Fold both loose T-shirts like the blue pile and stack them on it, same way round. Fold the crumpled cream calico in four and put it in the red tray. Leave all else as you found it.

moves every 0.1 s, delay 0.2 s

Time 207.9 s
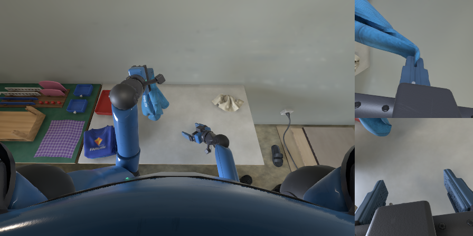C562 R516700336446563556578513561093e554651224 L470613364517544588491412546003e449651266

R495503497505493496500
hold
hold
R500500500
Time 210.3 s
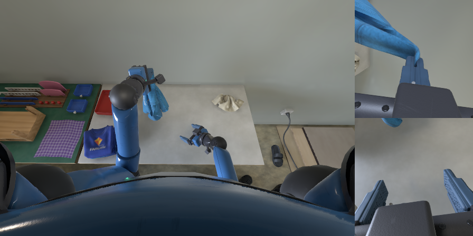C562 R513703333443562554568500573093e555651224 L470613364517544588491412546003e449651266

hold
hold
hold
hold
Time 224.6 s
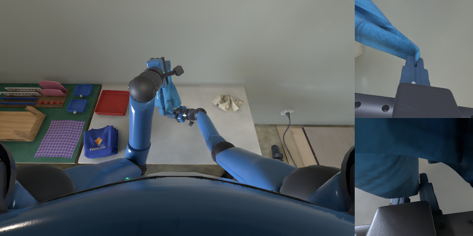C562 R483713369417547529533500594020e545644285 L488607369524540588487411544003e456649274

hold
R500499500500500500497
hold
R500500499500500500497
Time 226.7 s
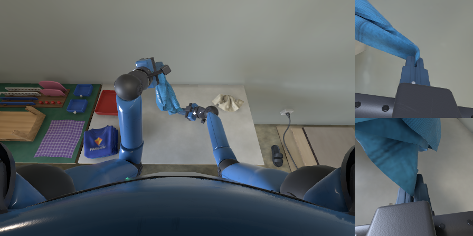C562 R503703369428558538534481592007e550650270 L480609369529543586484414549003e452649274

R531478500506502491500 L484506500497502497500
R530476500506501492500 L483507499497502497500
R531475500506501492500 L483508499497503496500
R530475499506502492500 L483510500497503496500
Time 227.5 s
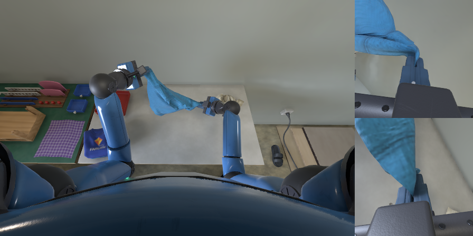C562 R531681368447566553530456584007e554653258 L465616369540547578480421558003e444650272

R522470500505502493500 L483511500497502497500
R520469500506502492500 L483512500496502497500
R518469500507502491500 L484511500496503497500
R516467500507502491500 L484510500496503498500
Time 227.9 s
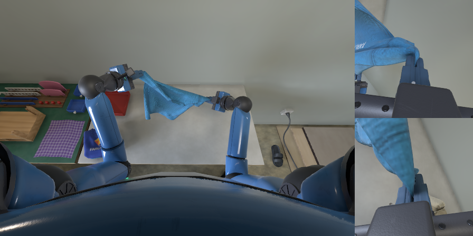C562 R542668368456567560526446580007e554653257 L457622369546550574478426563003e441650271

R516465500506502492500 L484511500495502498500
R515464500506502491500 L484511500495502498500
R514463500507502491500 L484511500495503498500
R512462500507502491500 L484511500495503498500
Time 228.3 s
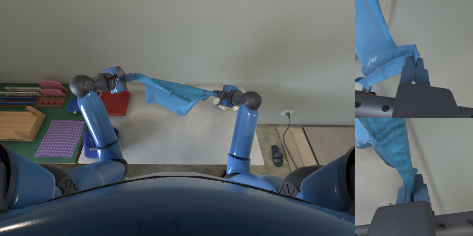C562 R549653368467566568520435573007e555653258 L450627369551553568478431569003e438650272

R511463500506502491500 L484510500495502498500
R508469500505502493500 L486508500496501499500
R506477500504501495500 L490506500498501499500
R504488500 L494503500499500500500
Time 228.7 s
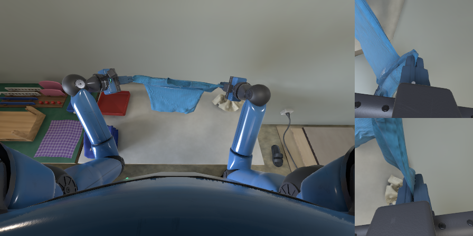C562 R554637368478563575513426566007e556652263 L444631369556555562479437575003e434649274

R502496500
L498500500
hold
hold
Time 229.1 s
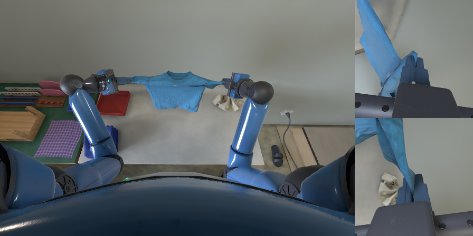C562 R554633368481562576511424564007e556651265 L443633369557556560479439576003e433648275

hold
hold
hold
hold
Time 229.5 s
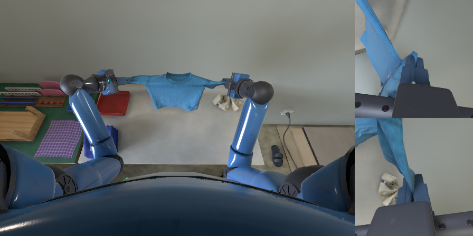C562 R554633368481562576511424564007e556651265 L443633369557556560479439576003e433648275

hold
hold
hold
R500502508500500500500 L497501509
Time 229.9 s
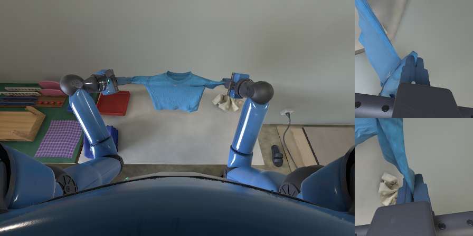C562 R554633368481562576511424564007e556651265 L443633369557556560479439576003e433648275

R498504518500501499500 L496503519501498502500
R495507529501501499500 L495506530501498503500
R494510537501501499500 L495510537502497503500
R494512539500501499500 L494512540502497503500
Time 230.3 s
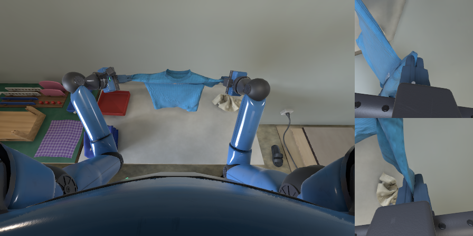C562 R553634373482562577510424564007e556651268 L442634375556556561479438576003e433647278

R494513538500500498500 L494512539502497503500
R494514537 L494513538502498503500
R495515537501501499500 L494514537502498503500
R495517539 L493516540
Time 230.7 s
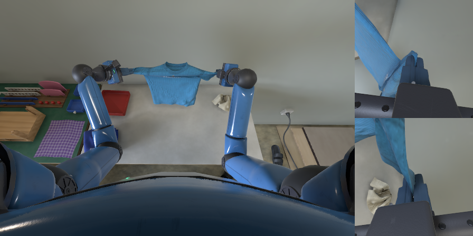C562 R551638387484562577509423563007e555648277 L441638389554556563479436574003e432644285

R495520541 L492519542
R495523541 L492522541
R496525537 L493523537
R498526527 L494525528
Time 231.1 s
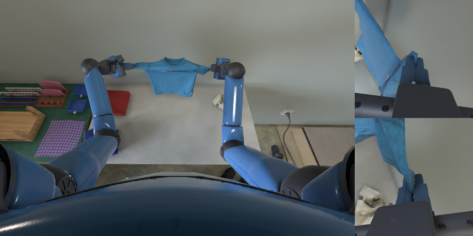C562 R548647407485561578509423563007e554644287 L438647409552556564480435573003e430637296

R499528517 L495528518
R500533507 L497532507
R501535500 L498533501
R501532498 L498531499
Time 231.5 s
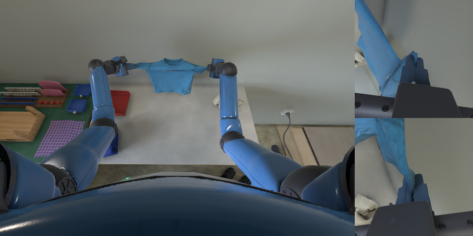C562 R546659418485561578509423563007e554640293 L436659419552556564480435573003e428630304

R501525499 L498524500
R501515499 L498514500
hold
R501502499 L499500500
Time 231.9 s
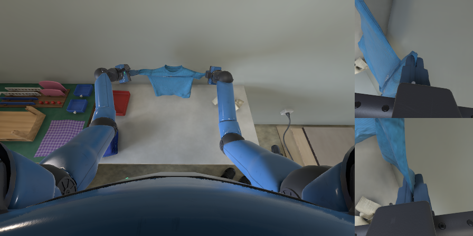C562 R546670418485561578509423563007e553640293 L436671420552556565480435573003e428630305

hold
hold
hold
hold
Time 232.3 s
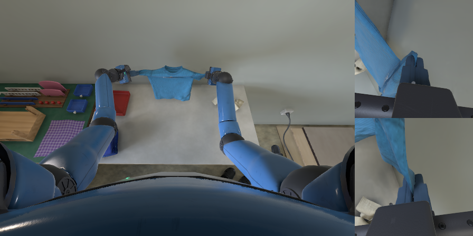C562 R546671418485561578509423563007e553641292 L436671420552556565480435573003e428630305

hold
hold
hold
hold
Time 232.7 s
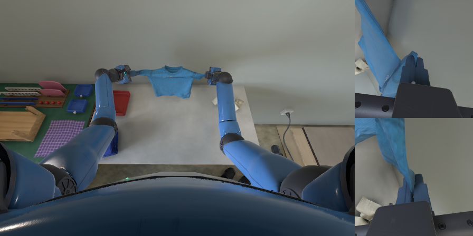C562 R546671418485561578509423563007e553641292 L436671420552556565480435573003e428630305

hold
hold
hold
hold
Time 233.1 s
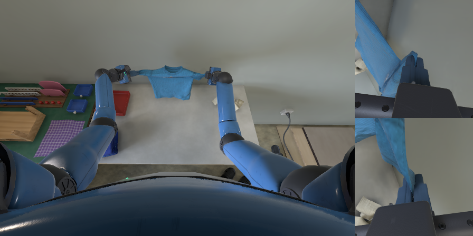C562 R546671418485561578509423563007e553641292 L436671420552556565480435573003e428630305

hold
hold
hold
hold
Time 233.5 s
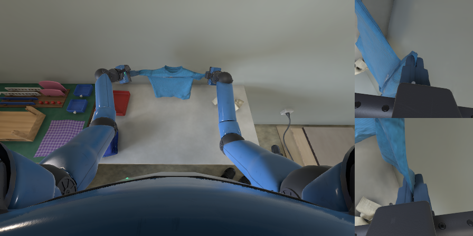C562 R546671418485561578509423563007e553641292 L436671420552556565480435573003e428630305

hold
R501503492 L500502494
R501506485 L501504486
R500509476499499501500 L501507477
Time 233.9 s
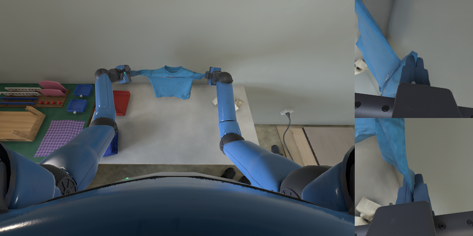C562 R546671418485561578509423563007e553641292 L436671419552556565480434573003e428630305

R499512470 L502510471
R499514468 L502512469
R499515469 L501513470500500501500
R499518471 L500516472
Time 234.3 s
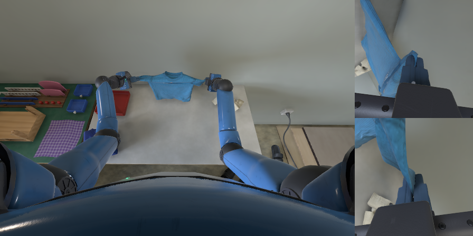C562 R546675407485562577509423563007e553645284 L437675409552556565480434573003e430637296

R499520472 L499518473
R500520473 L499519474
R500521473 L499520474
R500522473 L499521473
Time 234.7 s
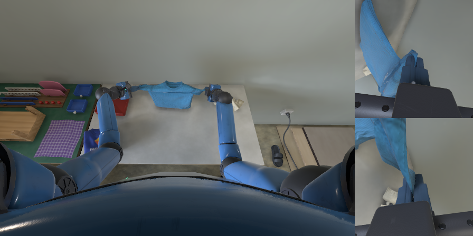C562 R545683395485562577509423563007e553650271 L438683397552556565480435573003e432644285

R500524472 L499522473
R500524473 L499522475
R499523474 L499522476
R499524475 L499523476500499501500
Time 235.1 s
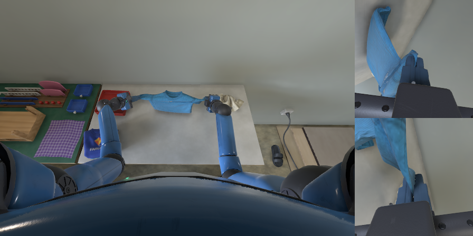C562 R545692384485562577509423563007e553652260 L438692386552556565480434573003e435648274

R500524475499500500500 L499523476500499502500
R500525475 L499524476500499503500
R499525475499500500500 L499524476500499504500
R499526475 L499524477500498504500
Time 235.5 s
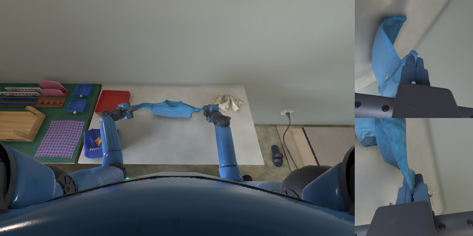C562 R545702373485562577509424564007e553653250 L437702375551557565480434573003e437651266

R499526476499500500500 L499524477500498503500
R499526476 L500525477500499503500
R500526476499500500500 L500525478500499504500
R500526476498499500500 L499524477500498504500
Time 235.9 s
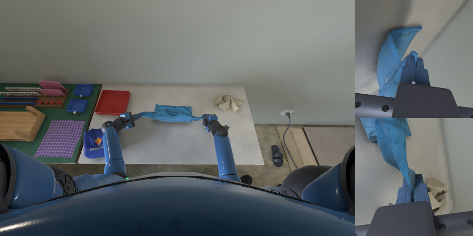C562 R544713363485563576508424565007e552653242 L437713365547559566481433572003e440653258

R500525475 L499524476499498503500
R500525474498500500500 L499524476499499503500
R499525474497501500500 L499524476499499504500
R499524475497500500500 L499523476499499504500
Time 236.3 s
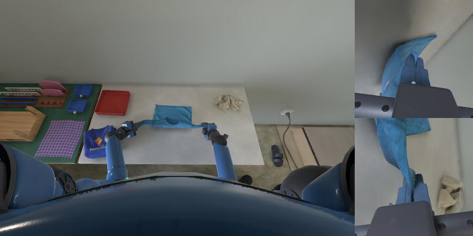C562 R544723353485565575508425566007e552653237 L437724355544561566483433573003e442653251

R500524475497500500500 L499523477499499504500
R500520479 L498518482
R500515484499500500500 L499513486499499502500
R501509491 L499506493
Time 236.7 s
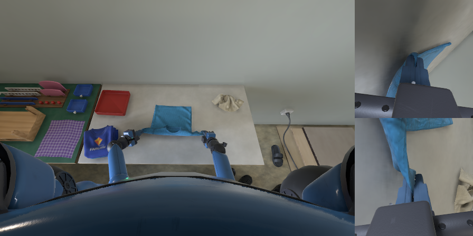C562 R544733343485568572508428569007e553652232 L437734345540564566485433573003e445653247

R501503496499500500500 L499502498
R500501498 L499500500500500501500
hold
hold
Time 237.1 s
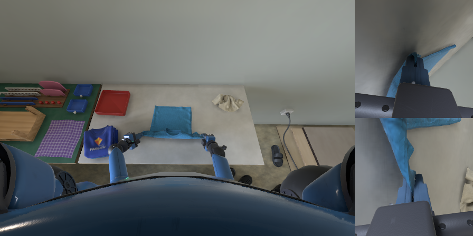C562 R544736340485568572507429570007e553652231 L437736342539565566486434574003e445653245

hold
hold
hold
hold
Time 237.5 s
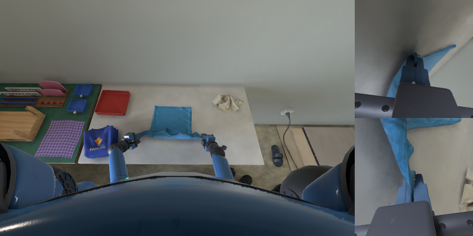C562 R544736340485568572507429570007e553652231 L437736342539565566486434574003e446653245

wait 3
R500501499500500500518 L499500500500500500522
hold
L499499501
hold
hold
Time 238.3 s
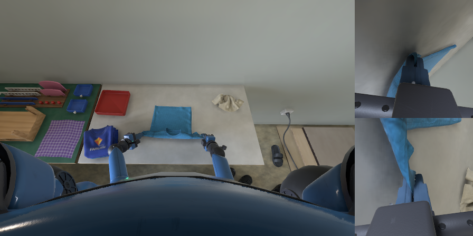C562 R544736340485568572507429570007e553652231 L437736342539564566486434574004e445653245

hold
hold
hold
hold
hold
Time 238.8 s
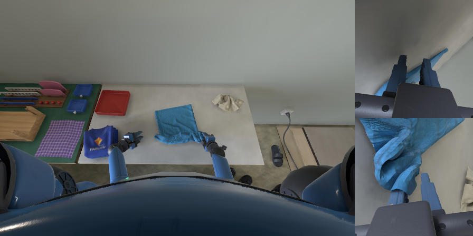C562 R544736340485568572507429570025e553652231 L437736342539565566486434574025e445653245

hold
R504495494499500500500 L495495495499500501500
R507489488498501500503 L491490490498501502503
R506484488496501499500 L491485490497502505500
R504483491495500499506 L493482493497504508506
R502483495494500498500 L498483495497507510500
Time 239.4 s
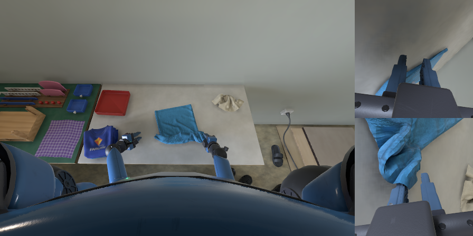C562 R546733336486570570508430571025e552652227 L434733339538567564488435575025e447653243

R499484499493500498510 L502485498498509512504
R498486500492500498500 L504486500498510513500
R497487499493501498504 L505486500498509513504
R496487499493501498500 L505487499498509512500
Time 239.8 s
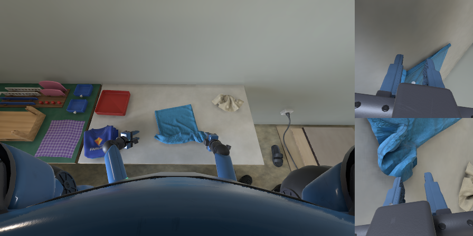C562 R546726335488577563506438578035e552651224 L434726338533575557507438578035e449653239

R496488499493500499504 L506488498499510512504
R496489499493500499500 L506489499499510513500
R495491499493500498503 L506491499498510513503
R495492500493500498500 L506493499498510512500
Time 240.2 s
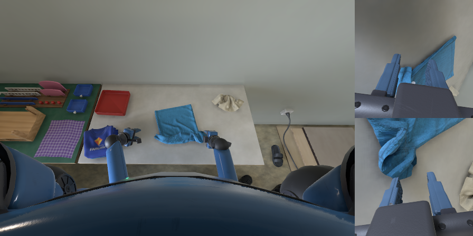C562 R544720334490584554505446584043e553651225 L436720337525582551531443576043e449653235

R495494500493500498500 L506494499498511511500
R495494500495500499500 L506494499499512509500
R495494500496500499504 L506495500499513508503
R495495500496500499500 L507495500498514508500
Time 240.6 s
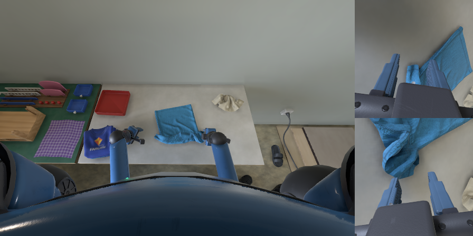C562 R542717334493589545504455589046e554652228 L439717337517587545552453571046e448652234

R494495500496500499500 L507495500498514508500
R494495501496500499500 L507495500498514508500
R493496502496500499503 L508495500498514508504
R493496501496500499500 L508496500499514508500
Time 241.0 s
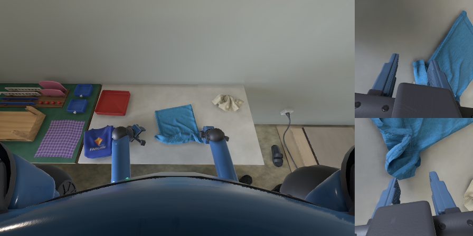C562 R540715334495592540503460592050e555652232 L442715337515591540571462559049e447653235

R493496501496500499500 L507497500499514507500
R492496501496500499500 L507496500498514507500
R492497501496500499503 L508496501498513508503
R492497502496500499500 L509497501498514508500
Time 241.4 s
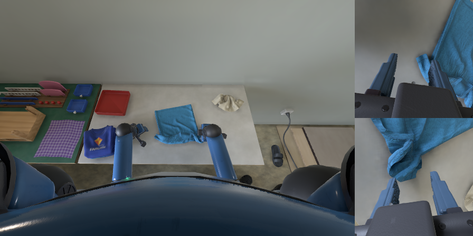C562 R537713335496594534503466594053e554653236 L445713337512593535586473542053e446653237

R492497502495500499500 L508498501498514508500
R491497502496500499500 L508498501499514508500
R491498502496500499504 L508498501499514508503
R491499502496500499500 L508498502498513508500
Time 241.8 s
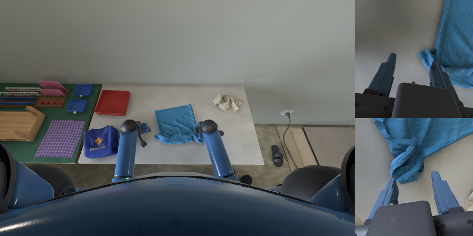C562 R534712335497596529502472596056e554653241 L448712337508595530595484526056e445653240

R491499502496500499500 L508499502498513508500
R492499502497500499500 L507499501499511506500
R494499502498500499500 L505500500499508504500
hold
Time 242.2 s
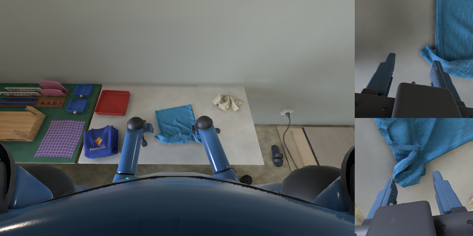C562 R529711337499597522502478597060e552653246 L452712338501596527600498503059e444653242

L501500500
L500499500500500500500
R500500500
R500500500500501500500 L501500500
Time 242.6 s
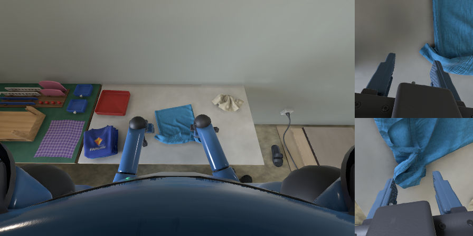C562 R528711337500598521502479598060e552653248 L453712338500597526600500498059e444653243

R500501500499503500500 L504501501499503500500
R501502499499505501497 L507503501498507500497
R502503498498508501500 L511504501497511499500
R502504497498510501500 L515505501496514499500
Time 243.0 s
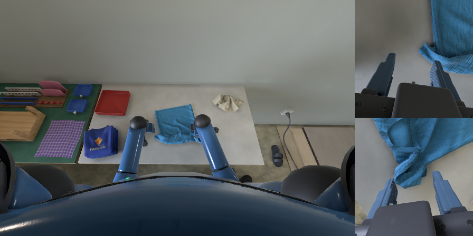C562 R528712337501598520504480598060e552653249 L454712338500597525600501496059e444653244

R502505498498511501500 L516506501495515499500
R503505498497511501500 L516506502495515499497
R503504498497511501497 L515506502495515499500
R502504497498511501495 L515506502495515500500
